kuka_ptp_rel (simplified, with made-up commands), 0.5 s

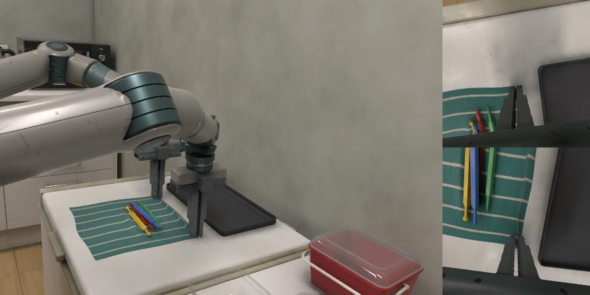R joints 104 -10 -120 59 -60 70 -41, 672 128 13, 1 0 -100, 98 18 1, 7. L joints 111 50 -124 96 102 -71 -39, 625 368 13, 1 0 -100, 98 19 1, 4. Torso joints 568. Base. Camera 385 -694 483, 36 89 -28, 93 -36 8

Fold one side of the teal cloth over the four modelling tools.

R: PTP_REL {A1 0.50, A2 0.52, A3 0.08, A4 1.76, A5 -0.17, A6 -0.48, A7 0.84}
R: GRIP(7.8)
L: PTP_REL {A1 0.29, A2 0.48, A3 0.05, A4 1.19, A5 -0.24, A6 -0.16, A7 0.80}
L: GRIP(0.0)
SET_base({forward 0.4, left 0.2, turn_left -0.02})
